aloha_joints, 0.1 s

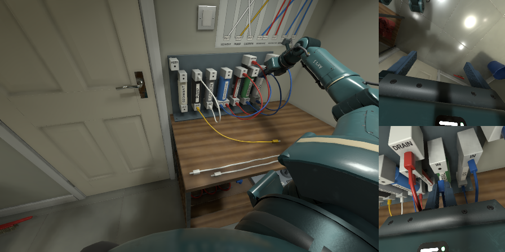R joints 95 87 -71 57 -92 62 -13, 461 -756 263, 71 -24 -66, -34 -94 -2, 14. L joints 149 89 -123 125 -73 110 -142, 301 378 210, 0 0 -100, 1 100 0, 110. Torso joints 318. Base. Head -34 38. Camera 101 -48 459, 65 -44 -62, -56 -83 0
[2.608, 1.554, -2.152, 2.181, -1.282, 1.926, -2.473, 1.00, 1.656, 1.524, -1.243, 1.003, -1.603, 1.089, -0.223, 0.12, 0.318, 0.000, 0.000, 0.000, -0.591, 0.662]

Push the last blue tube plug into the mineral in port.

[2.608, 1.554, -2.152, 2.181, -1.282, 1.926, -2.473, 1.00, 1.659, 1.481, -1.235, 0.939, -1.608, 1.090, -0.250, 0.00, 0.318, 0.000, 0.000, 0.000, -0.591, 0.662]
